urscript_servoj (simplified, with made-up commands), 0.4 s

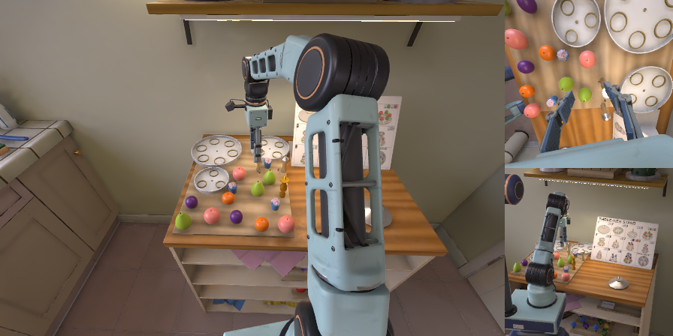R joints 11 37 20 75 -13 71 -80, 602 16 153, -2 0 -100, 100 -1 -2, 70. Torso joints 327. Base. Camera 3 122 619, 73 -11 -67, -15 -99 0
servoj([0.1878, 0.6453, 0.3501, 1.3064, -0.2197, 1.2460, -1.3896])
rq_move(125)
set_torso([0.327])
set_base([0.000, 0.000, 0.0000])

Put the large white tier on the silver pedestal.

servoj([0.0909, 0.9242, 0.4341, 0.9510, -0.3566, 1.3293, -1.8373])
rq_move(208)
